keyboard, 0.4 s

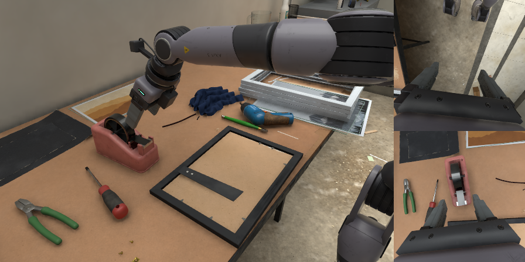R -133 327 559, -44 85 28, 54 1 84, 62. L 345 251 130, 0 100 0, 76 0 -65, 94. Camera 1335, -1 56 83, 100 2 0

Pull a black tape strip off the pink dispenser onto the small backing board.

R> a14 f37 w7 x27
